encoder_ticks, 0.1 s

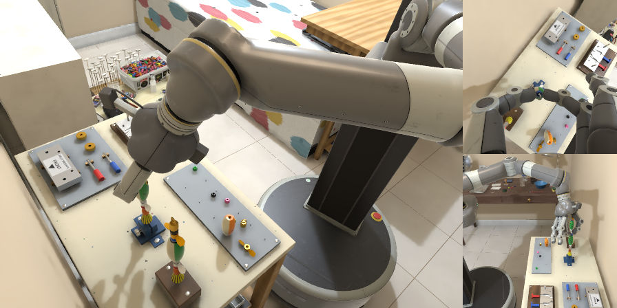R joints -29 82 -91 93 55 74 78, 654 -313 187, 12 -46 -88, -95 -31 3, 10, tips 0 -19 158, 30 95 176, 0 15 160, -30 95 176. Torso joints 760. Base. Camera 888 0 623, -62 -34 -71, -56 82 9
1718,2979,1014,3107,2674,2888,2937,10,0,-19,158,30,95,176,0,15,160,-30,95,176,760,0,0,2048

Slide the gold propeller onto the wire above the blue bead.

1718,2978,1014,3106,2673,2889,2938,18,0,-21,158,30,112,167,0,19,160,-30,112,167,760,0,0,2048
